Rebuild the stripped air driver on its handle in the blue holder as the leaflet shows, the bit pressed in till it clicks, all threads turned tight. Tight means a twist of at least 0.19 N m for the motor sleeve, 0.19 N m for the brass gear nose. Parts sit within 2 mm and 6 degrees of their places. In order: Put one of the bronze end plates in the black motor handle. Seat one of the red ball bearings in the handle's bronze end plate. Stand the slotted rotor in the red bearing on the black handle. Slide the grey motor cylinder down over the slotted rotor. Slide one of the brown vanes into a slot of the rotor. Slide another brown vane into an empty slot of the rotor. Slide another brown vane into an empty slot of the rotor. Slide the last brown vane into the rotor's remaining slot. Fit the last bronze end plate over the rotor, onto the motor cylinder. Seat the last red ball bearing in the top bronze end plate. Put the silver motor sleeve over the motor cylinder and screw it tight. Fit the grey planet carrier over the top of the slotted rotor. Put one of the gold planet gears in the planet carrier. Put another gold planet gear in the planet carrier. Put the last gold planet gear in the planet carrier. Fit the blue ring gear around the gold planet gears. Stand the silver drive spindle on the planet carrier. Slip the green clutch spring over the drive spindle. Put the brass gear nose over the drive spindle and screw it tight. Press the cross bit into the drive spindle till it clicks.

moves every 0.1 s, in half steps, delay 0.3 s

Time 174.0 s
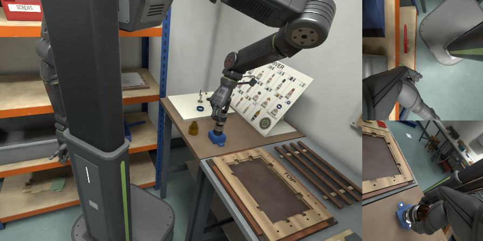C533 R551612436517597518434525429036t513514604i520563605m505563606r492535548l482535543e580517396 L381686435465558427488419442080t513510603i518411604m503410605r489410602l476412586e395568450

R499506502
R497506501
R497506501
R498506499
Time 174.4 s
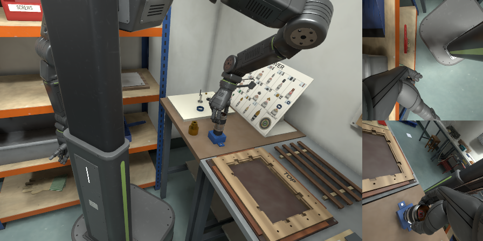C533 R551615436517597518434525429036t513514604i520562605m505563606r492535547l482535543e580518398 L381686435465558427488419442080t513510603i518411604m503410605r489410602l476412586e395568450

hold
R498502499
hold
hold
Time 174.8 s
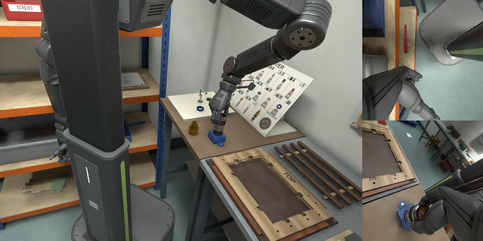C533 R551616436517597518434525429036t514514604i520562605m505563606r492536547l481536542e580519398 L381686435465558427488419442080t513510603i518411604m503410605r489410602l476412586e395568450

hold
R500502500
R500504500
hold
R498502499
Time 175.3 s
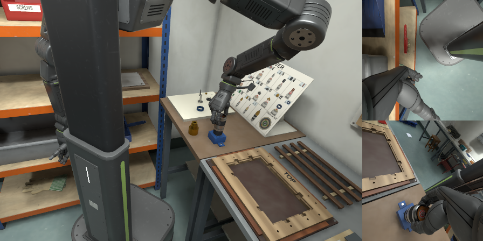C533 R551616436517597518434525429036t514514604i520562605m505563606r492536547l481536542e580519398 L381686435465558427488419442080t513510603i518411604m503410605r489410602l476412586e395568450

hold
hold
R497502501500544500500
R497502503498588499500t500517497i499492499r500501500
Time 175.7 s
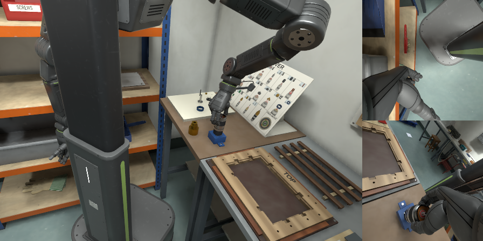C533 R551617436517597518434525429036t514513604i520562605m505563605r492536547l481536542e580519398 L381686435465558427488419442080t513510603i518411604m503410605r489410602l476412586e395568450

R496502505498622499500
R498500508498634499500
R498500508500638500500
R500502506500638500500
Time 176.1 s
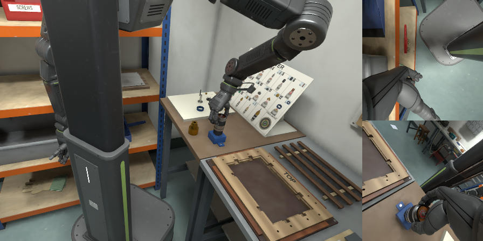C533 R551617436522597512417525450036t513513604i520562605m505563605r492536547l481536542e580519397 L381686435465558427488419442080t513510603i518411604m503410605r489410602l476412586e395568450

R502502507502638501500
R502502507502636501500
R505502506502632501500
R503502503502626501500
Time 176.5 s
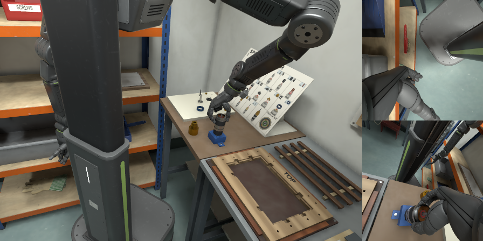C533 R551617437525597492406526524036t512513604i520562605m505563605r492536547l481536542e579515391 L381686435465558427488419442080t513510603i518411604m503410605r489410602l476412586e395568450

R503502503502622501500t503517497
R504502501502620501500
R506502500500622500500
R506502500501628498500
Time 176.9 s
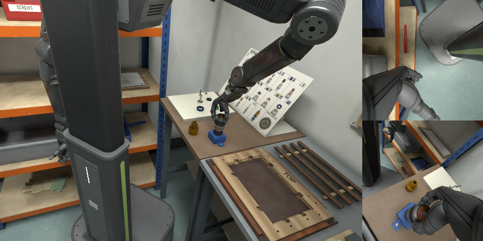C533 R551617437513597477449526582036t512513604i520562605m505563605r492536547l481536542e578513386 L381686435465558427488419442080t513510603i518411604m503410605r489410602l476412586e395568450

R506502500501634498500
R505502497503638499500
R504502495503638499500
R504502495501638498500
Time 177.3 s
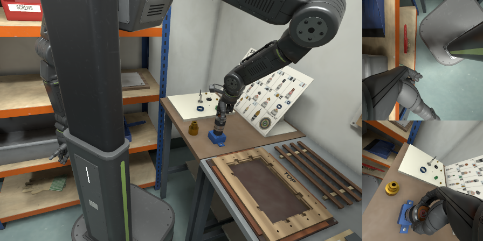C533 R551617437494596474515526595036t513513604i520562606m505563605r492536547l481536542e576513382 L381686435465558427488419442080t513510603i518411604m503410605r489410602l476412586e395568450

R502502494501638498500
R500502494499638497500e484554512
R500502494498628499500
R497502495498606499500
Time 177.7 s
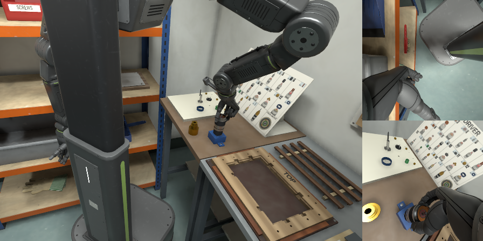C533 R552617437478597487579526556036t513513604i520562606m505563605r492536547l481536542e574519381 L381686435465558427488419442080t513510603i518411604m503410605r489410602l476412586e395568450

R497502495498584499500
R495502496500572500500e504518527
R497502497500560500500e522500545
R499502497498540499500
